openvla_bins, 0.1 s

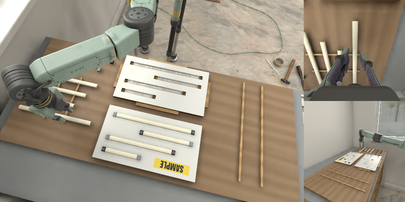R -327 47 677, -3 37 93, -23 90 -37, 30. Base. Camera 737, 3 -37 -93

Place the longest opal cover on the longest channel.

126 128 129 128 128 128 63 128 128 128
